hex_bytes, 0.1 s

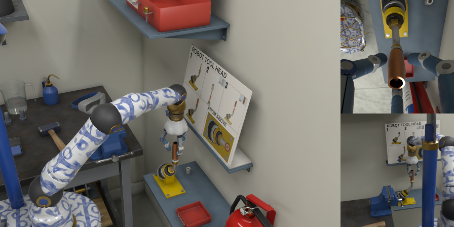R 32 972 1272, 0 100 1, 98 0 -18, 36, tips 0 -26 147, 23 13 146, -23 13 147. Camera 1212, 1 54 84, 100 -1 0

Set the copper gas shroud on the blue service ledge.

80080080080480D964D098008108007F37FA80080D7FA800
